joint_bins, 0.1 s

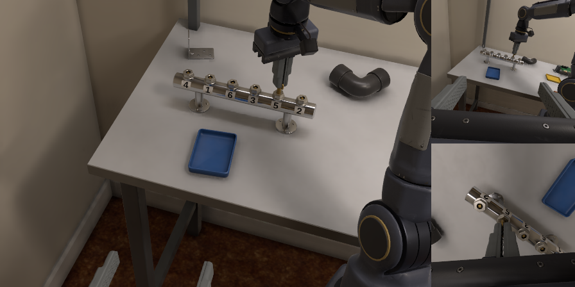R joints 49 4 13 92 -18 72 15, 328 -495 123, 0 0 -100, 74 67 0, 2. L joints 2 2 1 119 65 71 70, 360 46 255, 9 -98 -18, -98 -12 13, 110. Torso joints 430. Camera 185 394 894, 20 -65 -73, -95 -31 2

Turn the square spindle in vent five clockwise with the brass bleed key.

125 128 125 128 128 129 168 0 128 128 128 128 128 128 128 255 128
